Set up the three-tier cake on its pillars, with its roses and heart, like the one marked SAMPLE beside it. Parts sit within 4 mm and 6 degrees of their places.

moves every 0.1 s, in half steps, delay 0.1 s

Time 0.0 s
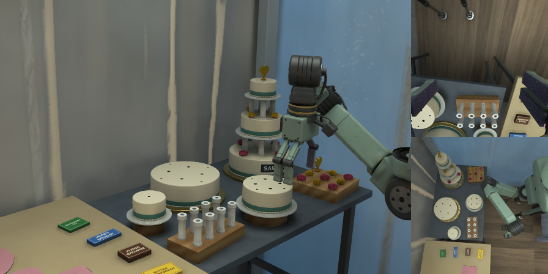C517 R561619542500600500438500421120e588594620

hold
R500496500
R500482500e500482500
R500466500e500464500
R501452499e500452500
R500446500e500452497
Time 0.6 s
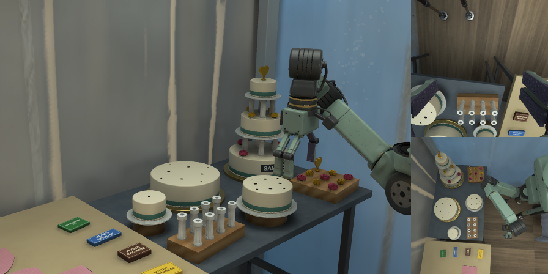C517 R562613542500600500438500421120e588587620

R500446500e500452497
R500454500e500456500
R500458500e500458500
R500460500e500460500
R500464500e500462500
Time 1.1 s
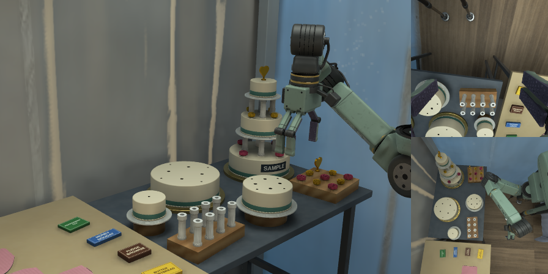C517 R561600542500600500438500421120e588576620

R500472500e498466504
Re498480504
hold
hold
hold
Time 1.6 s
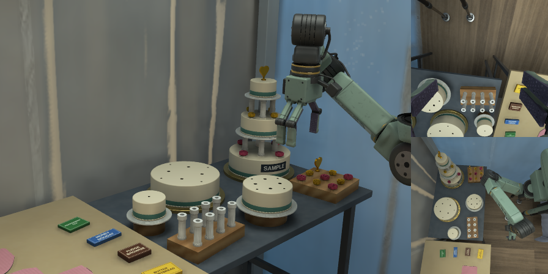C517 R561597542500600500438500421120e588571621

hold
B501501499
B505505490
B514512474
B523520458
B532527444
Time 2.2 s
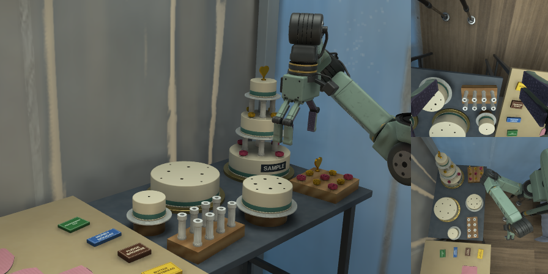C517 R558596547500600500435500424120e588571626

B536530436
B538531433
B536530436
B532527443
B524521455
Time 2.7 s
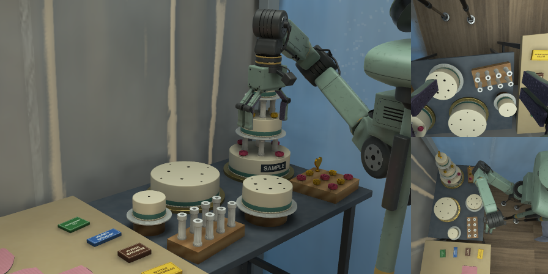C517 R540597579500600500418500443120e589571646

B516514471
hold
hold
hold
hold
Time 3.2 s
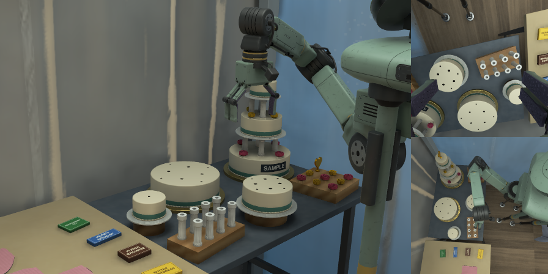C517 R538596586500600500415500447120e589571651

hold
hold
hold
R508512515500500500460
R517524531500500500460
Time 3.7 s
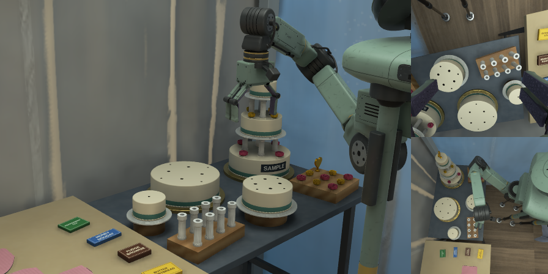C517 R538597587500600500415500447119e590572652

R529538550500500500460
R538548566500500500460e562548541
R543554577500500500460e592538538
R544554579500500500460e613520527
R546556580500500500460e619518519
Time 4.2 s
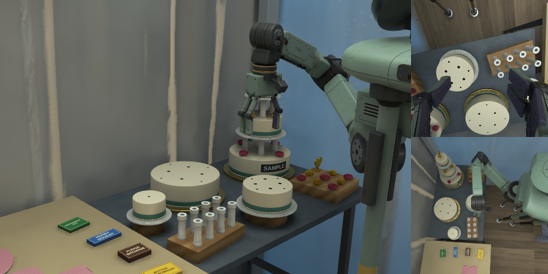C517 R548610604500600500415500447080e610581661

R547558579500500500468e617516507
R544560576e606528504
R544564579e605524494
R543566577501500499500e597526491
R542564573e592516482
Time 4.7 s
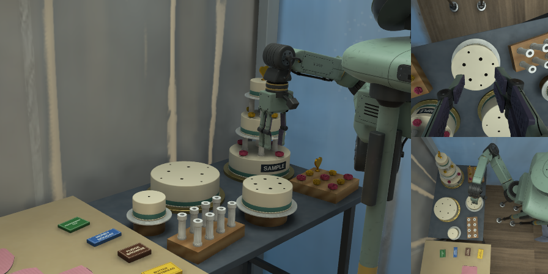C517 R559626624500600500415500447048e638588662

R542568573e587528483
R543566574e574538484
R542566573e572520475
R542566576e571520474
R543560577e558532477
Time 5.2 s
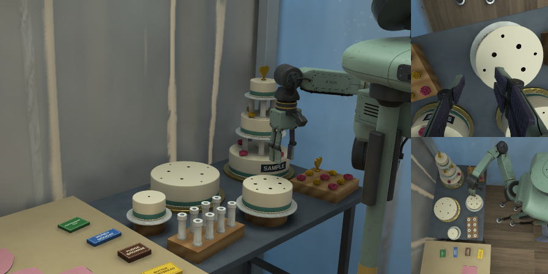C517 R570644644500600500415500447048e659595657

R544558579
R547552582
R548546586
R550536587
R551528589
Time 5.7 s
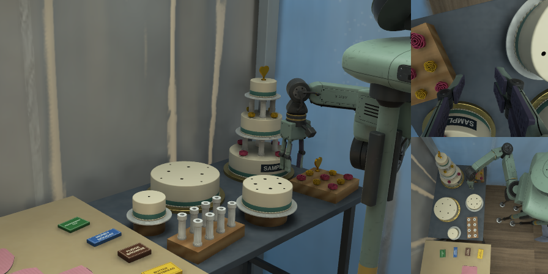C517 R582657666500600499415500447048e671606652

R551518589
R543508580
R535502563
R522500542
R512500522
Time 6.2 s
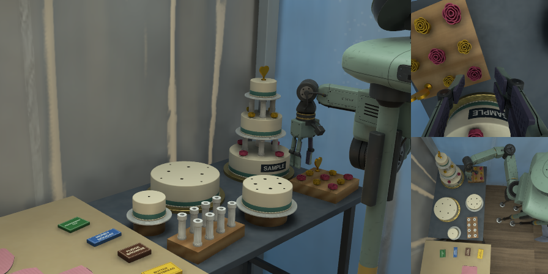C517 R592660684500600500415500447048e675608649

hold
hold
hold
hold
R499514499
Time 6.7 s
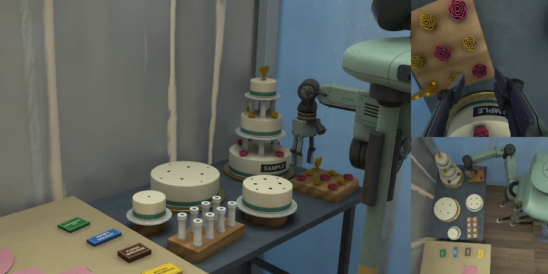C517 R593660685500600500415500447048e675608649

R500530497
R501544499
R501550499
R500544500
R500534500
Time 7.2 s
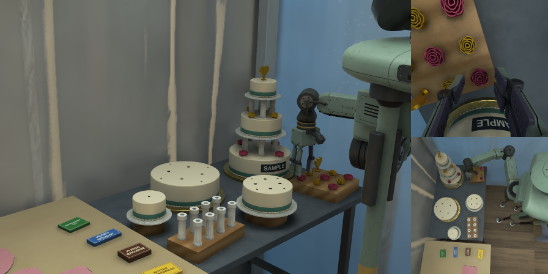C517 R593670685500600500415500447048e676614649

R500518500
hold
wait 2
R500498500500500500482
hold
R500500500
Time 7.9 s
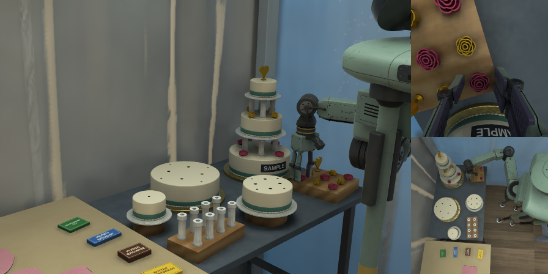C517 R593673685500600500415500447046e676615649

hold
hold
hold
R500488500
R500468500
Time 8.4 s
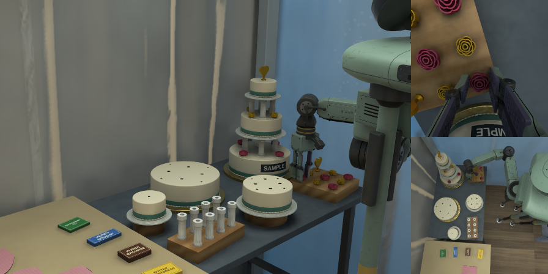C517 R593672685500600500415500447032e676614649

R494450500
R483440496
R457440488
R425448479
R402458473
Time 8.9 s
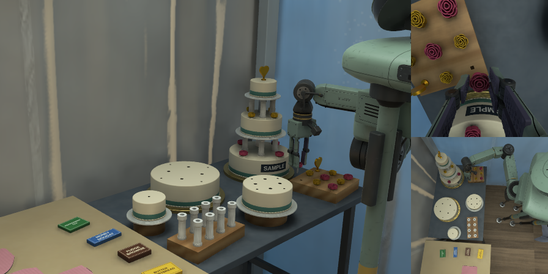C517 R584658682500600500415500447032e669606653

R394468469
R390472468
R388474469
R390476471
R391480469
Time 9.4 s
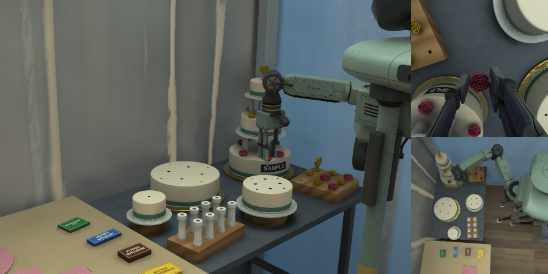C517 R556650674501600500415501447032e644600663

R388480469
R388480469
R391482469
R388484469
R388486469
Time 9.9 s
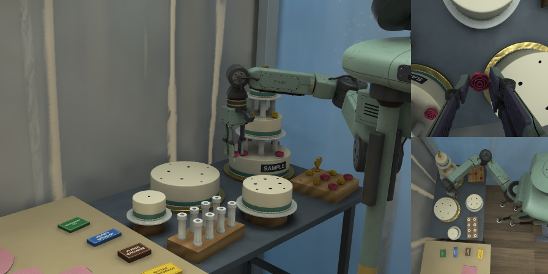C517 R526645665501600500415500447032e616595666

R388488469
R388492469
R388494469
R387498470
R387504470
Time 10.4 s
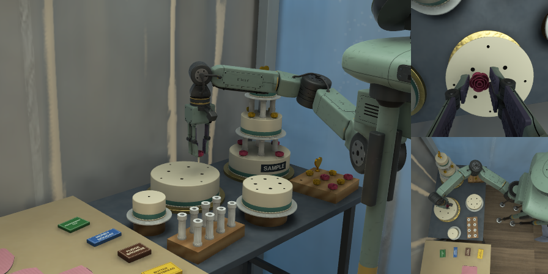C517 R497643656501600500415500447032e586594659

R392516471
R399526472
R419534479
R450536489
R479530498
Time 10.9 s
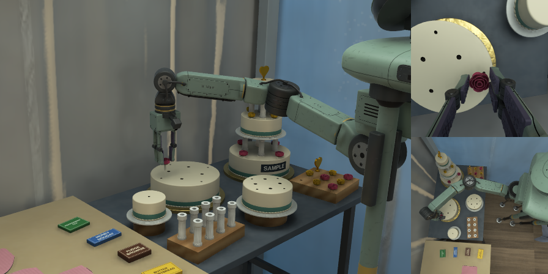C517 R474649649501600500415501447032e564599647

R494516503
hold
hold
hold
R500508503499500501500
R498516504
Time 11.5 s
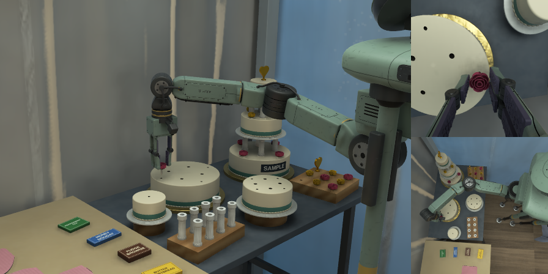C517 R473651650500600500415500447032e563600647

R498522504
R499522501
R500524500
R501524501
R501522501
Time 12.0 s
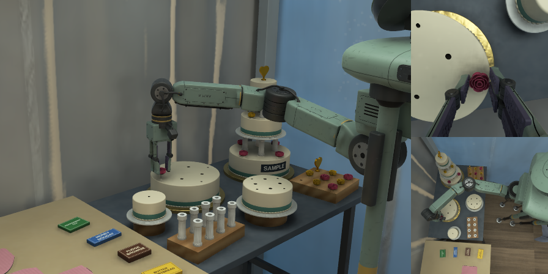C517 R473657650500600499415499447032e564603648

R500518500
R500510500
R500504500
hold
hold
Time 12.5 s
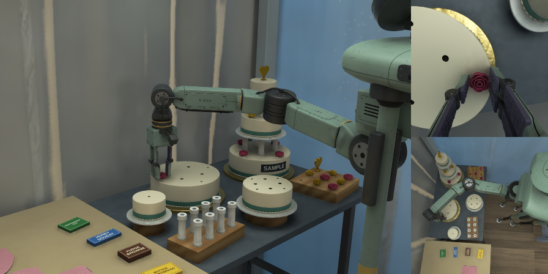C517 R473660650500600500415499447032e564604649

hold
R500502500500500500516
hold
hold
hold
hold
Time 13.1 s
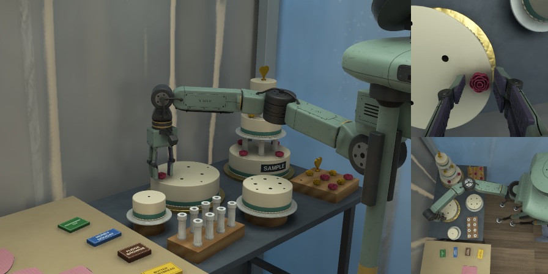C517 R473660650500600500415499447048e564604649

hold
R500496500
R500478500
R500460500
R506448500
R520450501
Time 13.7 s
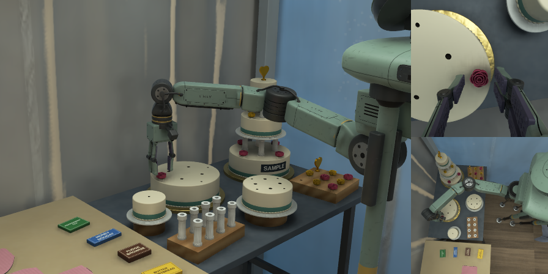C517 R474653650499600500415499447048e564601648

R549458507
R580468508
R603480512
R607492511
R611500510
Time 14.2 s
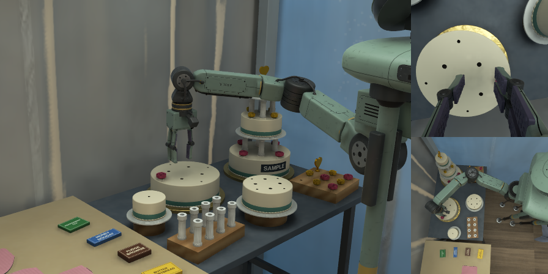C517 R494646653499600500415499447048e584596659

R616504511
R614508513
R613512511
R614516510
R613518511
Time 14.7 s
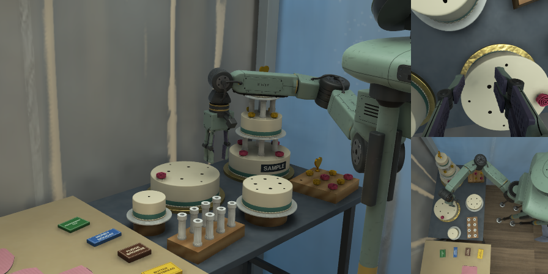C517 R523648656499600500415499447048e613596666

R610518511
R613520511
R614522513500500497500
R610522511
R611520510
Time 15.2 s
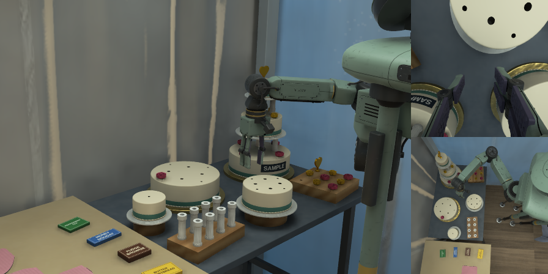C517 R552653659499600501415500447048e643600664

R613520511
R613520511
R613518511
R613516511
R610512511
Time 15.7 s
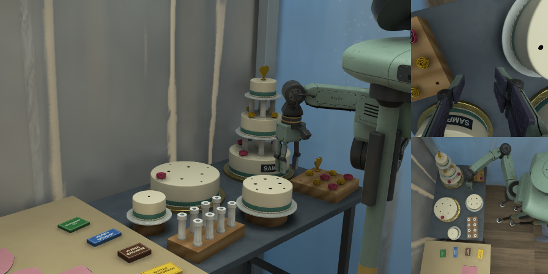C517 R581658662499600500415500447048e671605651

R610510511
R610506511
R607504511
R599502511
R575502508
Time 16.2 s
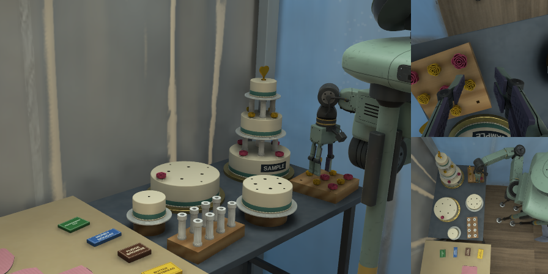C517 R609660666499600500415499447048e692610631

R548500505
R524500503
R508500500
hold
R500500500
R500502500
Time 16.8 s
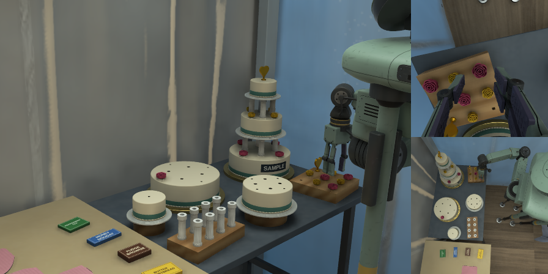C517 R616660666500600500415500447048e696611625

R500516500
R500532497
R500546497
R501552499
R500546500
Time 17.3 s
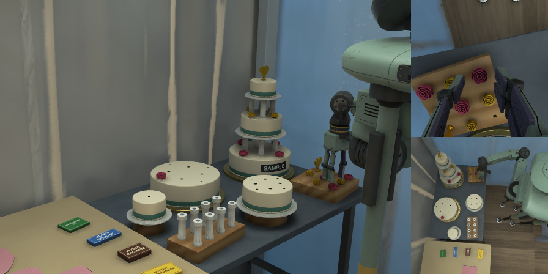C517 R616668666500600500415500447048e696615625

R500534500
R500518500
hold
hold
R500500500499500499482
hold
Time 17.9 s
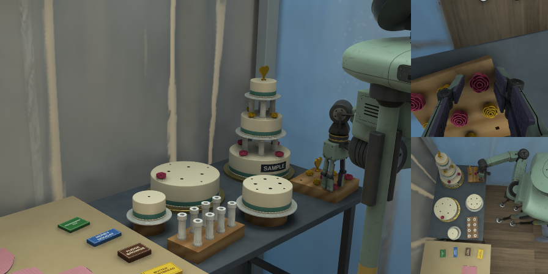C517 R616673666500600500415500447048e696617625

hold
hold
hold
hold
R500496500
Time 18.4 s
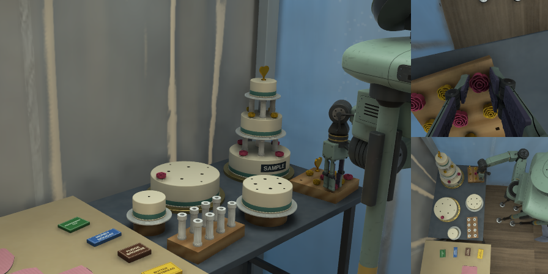C517 R616673666501600500415500447031e696617625

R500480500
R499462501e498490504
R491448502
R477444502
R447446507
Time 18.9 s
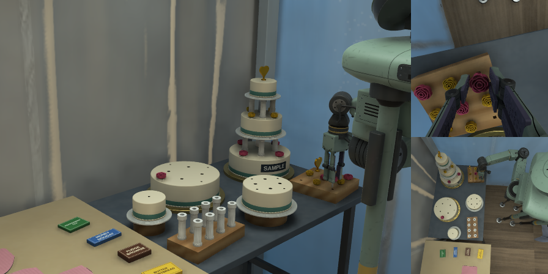C517 R614663666500600500415500447032e695613628

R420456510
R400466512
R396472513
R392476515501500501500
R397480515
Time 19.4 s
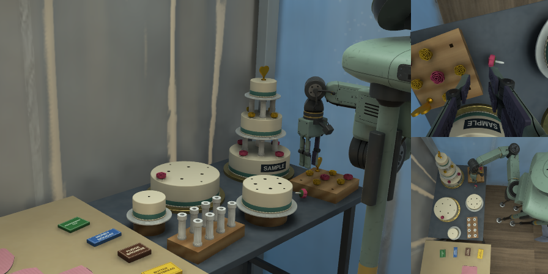C517 R590654669501600500415501447030e676605647

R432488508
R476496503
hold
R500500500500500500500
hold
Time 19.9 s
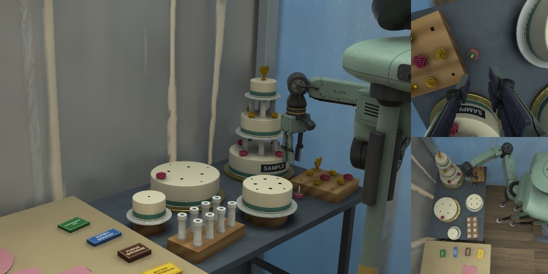C517 R581652670501600500415501447030e668603653

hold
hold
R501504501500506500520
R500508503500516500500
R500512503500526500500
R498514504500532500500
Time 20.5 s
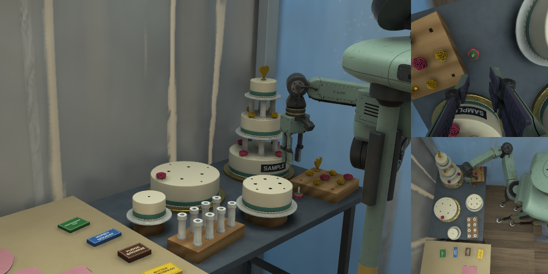C517 R581653670501600500412501453039e668603653

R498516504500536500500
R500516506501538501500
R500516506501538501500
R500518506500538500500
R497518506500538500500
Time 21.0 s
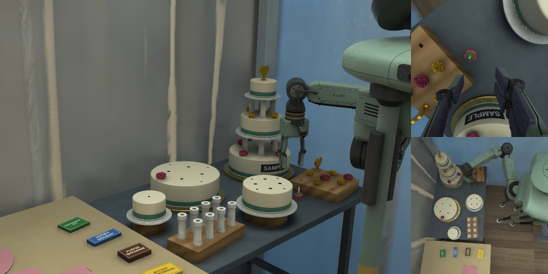C517 R580657672500600500401500485050e668603653

R497516506500538500500
R498516504500538500500
R498516504500538500500
R500516506501538501500
R500516506501540501500
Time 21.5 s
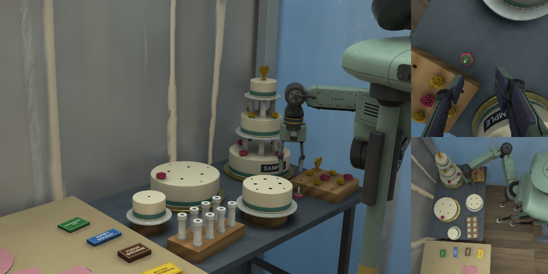C517 R580662673501600500402501520050e668603653

R498518504500538500500
R498518504500538500500
R498518504500538500500
R500518506500538500500
R498520504501534501500
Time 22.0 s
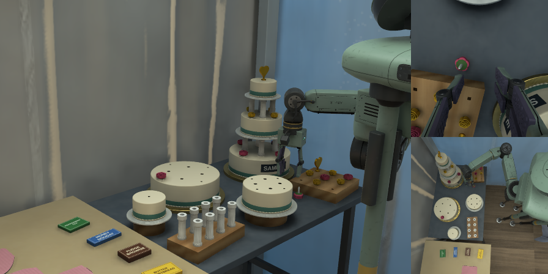C517 R580667674500600500415501553050e667604654

R498524504501528501500
R501530501500520500500
R501532499500510500500
R507522493500504500500
R513508488
